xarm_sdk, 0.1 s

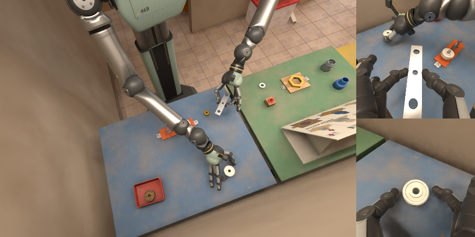R 764 -20 20, 74 29 -60, 42 -90 10, 62, tips 0 -41 145, 23 100 131, 0 39 146, -23 103 129. L 496 107 136, 48 -66 -58, -81 -58 0, 20, tips 0 19 145, 23 -78 145, 0 -19 146, -23 -78 145. Base. Camera 799 -196 903, -40 9 -91, 45 88 -11
right.set_servo_cartesian([764.0, -19.9, 20.0, 171.0, -52.3, 32.4])
right.set_gripper_position(420)
right.move_thumb(0.0, -40.9, 145.0)
right.move_index(23.0, 100.3, 131.3)
right.move_middle(0.0, 39.0, 146.5)
right.move_ring(-23.0, 102.5, 129.2)
left.set_servo_cartesian([496.0, 107.0, 135.8, -179.5, -54.8, -54.9])
left.set_gripper_position(136)
left.move_thumb(0.0, 18.8, 144.7)
left.move_index(23.0, -77.8, 144.8)
left.move_middle(0.0, -19.0, 146.1)
left.move_ring(-23.0, -77.8, 144.8)
base.move(0.0, 0.0, 0.0)

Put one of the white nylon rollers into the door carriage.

right.set_servo_cartesian([763.6, -20.6, 19.1, 171.0, -52.2, 32.4])
right.set_gripper_position(400)
right.move_thumb(0.0, -38.0, 145.0)
right.move_index(23.0, 102.6, 129.0)
right.move_middle(0.0, 36.0, 146.5)
right.move_ring(-23.0, 102.6, 129.1)
left.set_servo_cartesian([495.9, 106.9, 136.2, -179.5, -54.8, -54.9])
left.set_gripper_position(35)
left.move_thumb(0.0, 4.2, 138.7)
left.move_index(23.0, -77.4, 145.0)
left.move_middle(0.0, 3.6, 136.7)
left.move_ring(-23.0, -77.8, 144.7)
base.move(0.1, 0.1, 0.0)
